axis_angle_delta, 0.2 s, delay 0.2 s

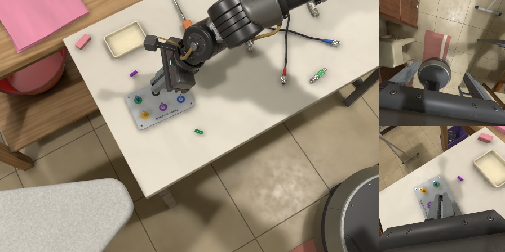R 581 -714 873, 54 -20 -82, -35 -94 0, 7. L 528 -3 947, 0 0 -100, 0 -100 0, 110. Camera 674 -353 1671, -13 -28 -95, -87 49 -2

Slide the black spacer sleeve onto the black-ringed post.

right position: 0.0 0.0 -1.5; rotation: -0.20 -0.60 0.77 0.1; gripper: 0.0
left position: 0.0 0.0 0.0
